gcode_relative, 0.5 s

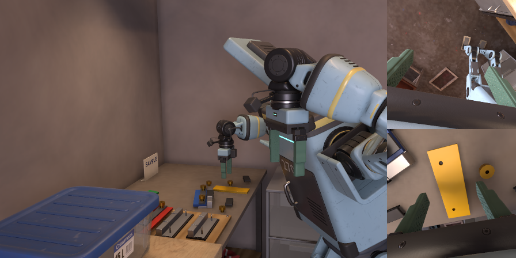R 188 -521 78, 1 1 -100, -55 -84 -1, 72. L 310 368 365, 0 1 -100, 0 -100 -1, 110. Base. Camera 662 1129 589, -19 -97 -17, -98 20 -3

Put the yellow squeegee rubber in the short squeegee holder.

T1 G91 G1 X-8.2 Y6.3 Z-19.7 A-0.1 B0.1 C-0.2 S72.3
